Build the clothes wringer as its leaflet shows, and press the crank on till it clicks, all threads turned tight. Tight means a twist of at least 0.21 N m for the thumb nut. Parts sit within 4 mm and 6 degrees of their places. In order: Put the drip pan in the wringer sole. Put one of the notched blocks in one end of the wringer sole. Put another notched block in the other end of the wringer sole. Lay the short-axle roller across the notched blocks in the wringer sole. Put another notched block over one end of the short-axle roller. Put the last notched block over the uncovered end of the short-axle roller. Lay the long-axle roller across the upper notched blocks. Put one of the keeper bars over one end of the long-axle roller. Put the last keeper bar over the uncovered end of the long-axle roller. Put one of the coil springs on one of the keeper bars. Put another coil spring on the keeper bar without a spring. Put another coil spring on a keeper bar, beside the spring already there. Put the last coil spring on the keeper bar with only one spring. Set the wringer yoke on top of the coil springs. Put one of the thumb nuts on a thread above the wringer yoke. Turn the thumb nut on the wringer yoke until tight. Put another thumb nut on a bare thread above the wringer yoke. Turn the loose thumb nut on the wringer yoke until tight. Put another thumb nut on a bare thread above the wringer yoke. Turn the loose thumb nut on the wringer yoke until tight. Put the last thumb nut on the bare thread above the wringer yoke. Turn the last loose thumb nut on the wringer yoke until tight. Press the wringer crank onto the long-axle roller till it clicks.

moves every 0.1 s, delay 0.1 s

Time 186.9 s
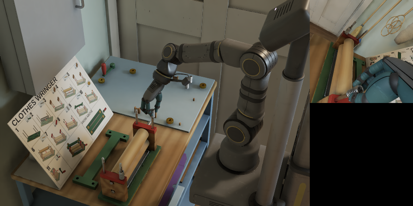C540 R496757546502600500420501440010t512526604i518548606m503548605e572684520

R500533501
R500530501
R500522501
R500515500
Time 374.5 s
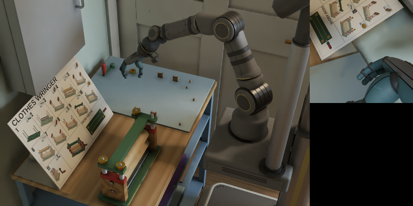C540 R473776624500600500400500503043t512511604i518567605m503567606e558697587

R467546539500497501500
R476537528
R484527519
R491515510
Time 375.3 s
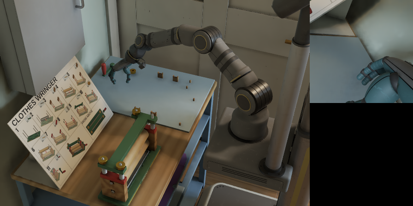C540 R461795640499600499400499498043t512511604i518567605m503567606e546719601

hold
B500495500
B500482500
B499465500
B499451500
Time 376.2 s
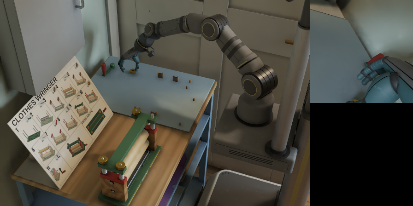C540 R470795663499600499400499498043t512511604i518567605m503567606e554718622

hold
hold
hold
hold
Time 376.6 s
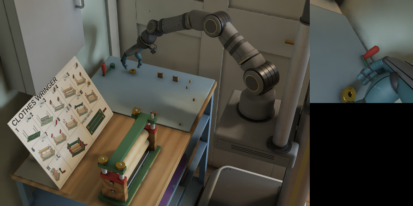C540 R472795667499600499400499498043t512511604i518567605m503567606e557718628

hold
hold
R500502500t501503500i500498500m500497500
R500506501t501504500m500498500
R499512501t501511499i500493499m501496499
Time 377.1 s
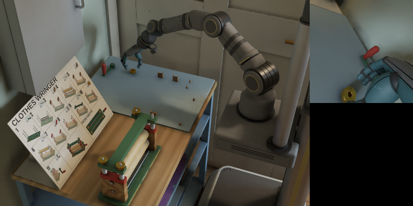C540 R472795667499600499400499498040t512513604i518566605m503566606e557718628

R499516501500499500500t500503500i500498500m500498500
R499517500t500499500m500499500
R500515500i500502500m500501500
R500510500
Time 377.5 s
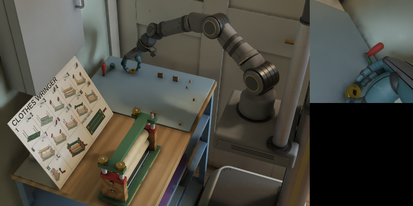C540 R472800667499600499400499497034t513517604i518563605m503563605e556721629

hold
hold
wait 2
Rt500505500i500496500m500495500
R500500500500501500500
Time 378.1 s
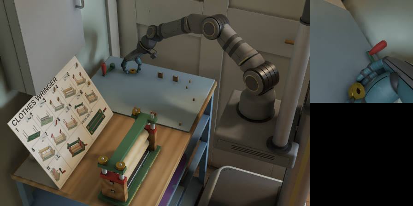C540 R472802667499600499400499497036t513515604i518564605m503564605e556722629

Ri500496500m500495500
R500500500500500500500t500504500i500496500m500495500
Ri500496500m500495500
Rt500498500i500496500m500500501
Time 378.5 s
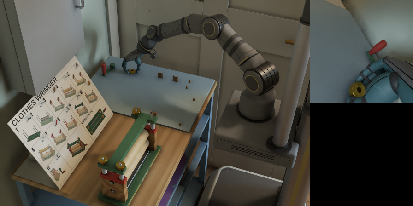C540 R472802667499600499400499498026t513520604i518559605m503558605e556722629

Rt500501500i500499500m500499500
R501499500t500509498i500497499m500497498
R501496500t501516496i499493498m500495498
R500491499t501517496i499492498m500495498
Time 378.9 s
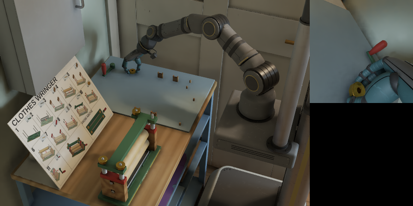C540 R472802667499600499400499497024t513520604i518557605m503557605e556722629

R495482496t501513497
R489474491t501509498i500494499
R479466482500499500500
R469461471500497500500
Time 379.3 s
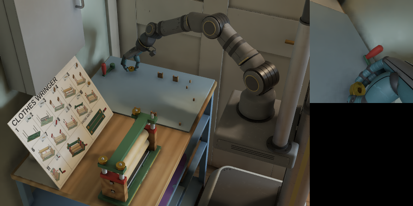C540 R470797666499600499400499497023t513522604i518557605m503557605e556720628

R460459459500494500500
R455460448500491500500
R455461439500486500500
R459463432500482500500t500511497i499493498
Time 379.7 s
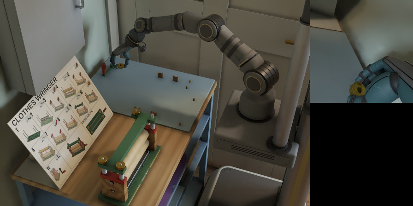C540 R458785653499600499400499491023t513521604i518557605m503557605e551719622

R467463428500476500500t501513497i499492498m501494499
R476464425500472500500t501515496i499491497m501494498
R486464425500467500500
R495465425500464500500
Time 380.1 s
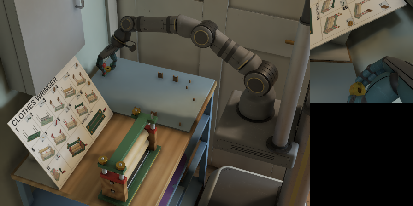C540 R448774632500600500406500467022t513522604i517556605m504557605e545721615

R505468429499462500500m500494498
R512471431499461500500
R518475435499460500500
R523478438499460500500
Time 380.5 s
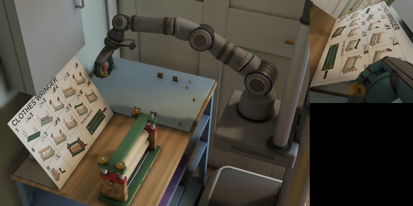C540 R449764610500600500425500433022t513522604i517556605m504557605e542721609

R527481441499459500500
R530482444499459500500
R533483446500459500500
R535484448500460500500
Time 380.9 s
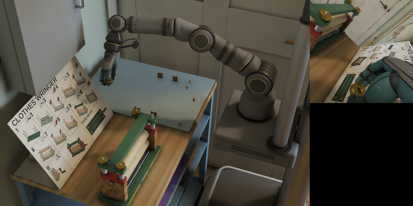C540 R456758591500600499460499408022t513522604i517556605m503557605e541720605

R538485449500460499500
R540486451500460499500
R541487451499459499500
R542487453499460499500
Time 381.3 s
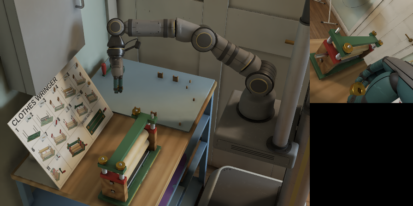C540 R467754576500600500501500400022t513522604i517556605m503557605e542716600

R544488454499460499500
R545489455500460500500
R546492456500460500500
R545496458500461500500
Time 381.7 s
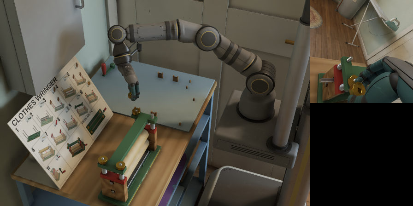C540 R480750561500600500542500409022t513522604i517556605m503557605e543712595

R541502463500465499500
R536507468500470499500
R527510477500478499500
R519510485500485499500t500512497i500493499m500495499
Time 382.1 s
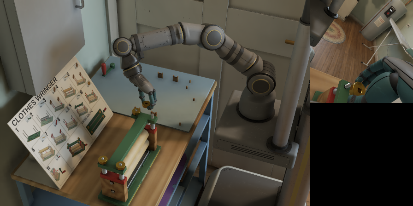C540 R492751550500600500572500430022t513522604i517556605m503557605e546708590

R510508493500491500500t500511498i500494499m500496499
R505504497t500510498i500495499
hold
hold
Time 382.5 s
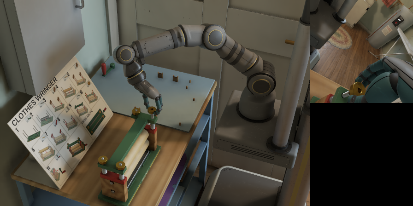C540 R496754547500600500578500438023t512521604i518556605m503557606e546707588

hold
R501501503499501499500
R501503505499501498500
R501505505
R500506504499500498500
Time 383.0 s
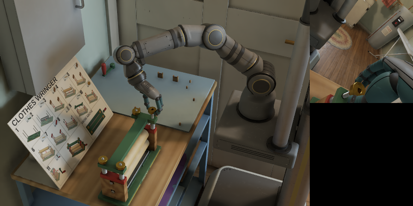C540 R496754547501600500578499438023t512521604i518557605m503557606e546707589

R500507502
R500508501
R500507501
hold
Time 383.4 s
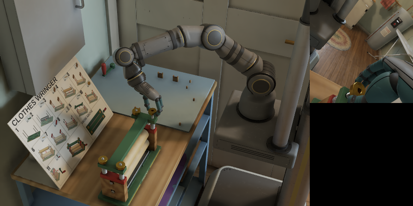C540 R496756548503600499578497438023t512521604i518557605m503557606e546708589

hold
hold
hold
R501500501
R501502501
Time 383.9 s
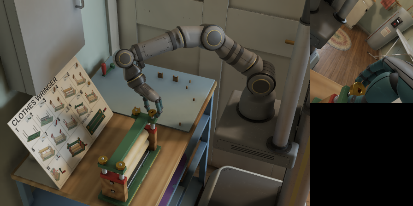C540 R496758548503600499578497438023t512521604i518557605m503557606e545708589

R500505501
R500507501
R500507501
R500506501
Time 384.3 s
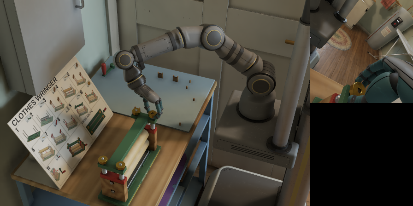C540 R496759548503600499578497438023t512521604i518557605m503557606e545708589

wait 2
Rt502510497i500494498
Rt502511497
Rt502512497i500493498m500495498
Rt501510497
R501500501500502500500t501512497i500492498
R501500500500512500500t501510498i500494499
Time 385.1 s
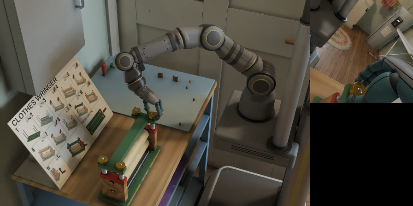C540 R496760548503600499578497438022t513522604i518556605m503557605e545708590

R501500500500525500500t501509498i499495499m500496499
R502500500500544500500i499496499
R502499499500560501500
R501499499500571501500t501509498
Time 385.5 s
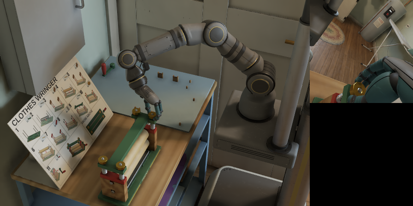C540 R496760547503600499564497424023t513521604i518556605m503557605e549704592

R501500499500576500500
R500500499499578500500t501511498i500496499
R500500499499578500500t502512497i500495499
R500500500500576501500t502514496i500494498m501496499
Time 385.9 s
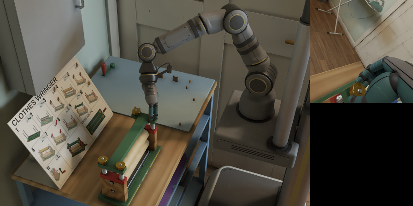C540 R497760547501600498494498400023t512521604i518555605m503557605e567691593

R500500500500573501500
R499500501500566501500i499494499m501494499
R499500500500557501500t502512497i499493498
R499500500499549501500
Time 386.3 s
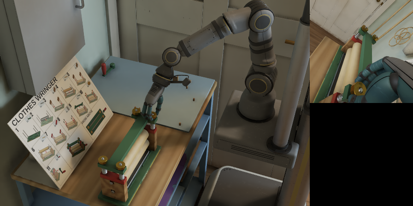C540 R497761546500600499425499434022t513523604i518556605m503558606e585685584

R499500499500545501500
R499500499500544501500
R499499500500546501500
R498499500500548501500i499491498m500491497
